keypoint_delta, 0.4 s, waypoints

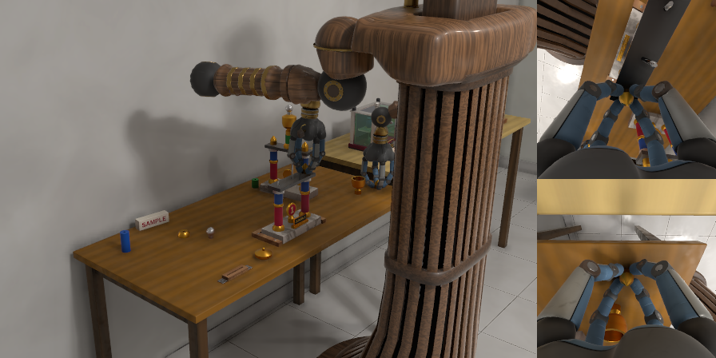R 442 974 2483, 0 100 0, 7 0 -100, 24, tips 0 -21 179, 21 0 179, 0 22 179, -22 0 179. L 125 778 2145, -6 100 -7, -88 -9 -46, 22, tips 0 21 179, 21 1 178, 0 -20 178, -21 0 178. Base. Camera 1713, 0 36 93, 100 1 0

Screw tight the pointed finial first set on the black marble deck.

R500500500501500486499500514t500503499i496500498m499495497r505500498 L500498500511503526488498473t500490495i491501495m500507497r509499496 B500500500
